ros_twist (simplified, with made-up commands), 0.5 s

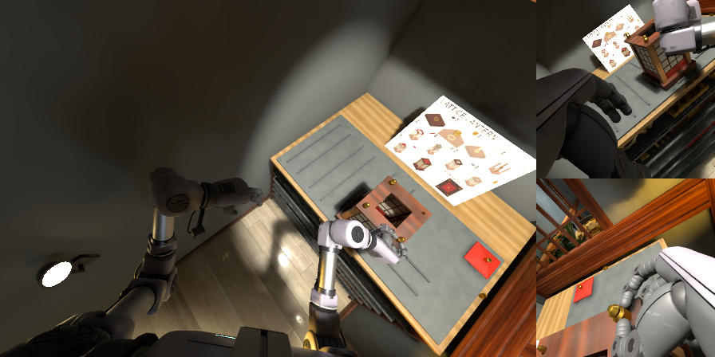R 302 -410 245, 51 -75 -42, -86 -47 -22, 5, tips 15 30 108, 22 56 110, 5 45 63, -12 42 56, -28 39 51. L 330 89 323, -5 -18 -98, -51 85 -13, 63, tips 15 -7 124, 24 -86 126, 5 -86 126, -11 -40 66, -27 -38 59. Base. Camera 215 7 879, 36 5 -93, 13 -99 0

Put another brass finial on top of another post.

right_twist: {linear: {x: 0.000, y: 0.000, z: 0.002}, angular: {x: 0.00, y: 0.00, z: 0.00}}
right_gripper: {position: 0.006}
right_thumb: {thumb_x: -0.002, thumb_y: -0.013, thumb_z: 0.004}
right_index: {index_x: 0.000, index_y: 0.012, index_z: 0.005}
right_middle: {middle_x: 0.000, middle_y: 0.000, middle_z: 0.000}
right_ring: {ring_x: 0.000, ring_y: 0.000, ring_z: 0.000}
right_little: {little_x: 0.000, little_y: 0.000, little_z: 0.000}
left_twist: {linear: {x: 0.000, y: 0.000, z: 0.000}, angular: {x: 0.00, y: 0.00, z: 0.00}}
left_gripper: {position: 0.064}
left_thumb: {thumb_x: 0.000, thumb_y: 0.000, thumb_z: 0.000}
left_index: {index_x: 0.000, index_y: 0.000, index_z: 0.000}
left_middle: {middle_x: 0.000, middle_y: 0.000, middle_z: 0.000}
left_ring: {ring_x: 0.000, ring_y: 0.000, ring_z: 0.000}
left_little: {little_x: 0.000, little_y: 0.000, little_z: 0.000}
cmd_vel: {linear: {x: 0.000, y: 0.000}, angular: {z: 0.000}}
